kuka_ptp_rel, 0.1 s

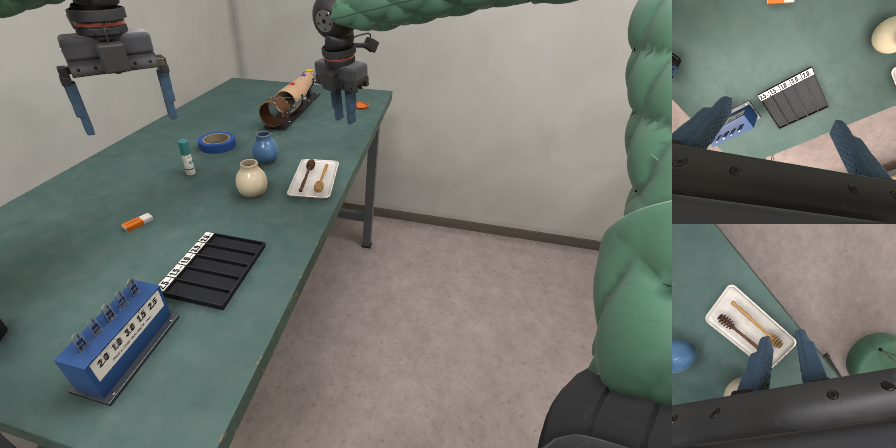R joints -43 128 35 91 108 -78 -80, 815 -531 194, 3 -15 -99, -97 -25 1, 27. L joints 106 16 -88 85 -75 98 -109, 790 -101 285, 0 0 -100, 0 -100 0, 110. Torso joints 575. Camera 137 -53 499, 67 -45 -59, -55 -83 0

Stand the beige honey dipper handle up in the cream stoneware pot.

R: PTP_REL {A1 -2.32, A2 0.40, A3 0.95, A4 -1.02, A5 -0.95, A6 2.33, A7 -7.22}
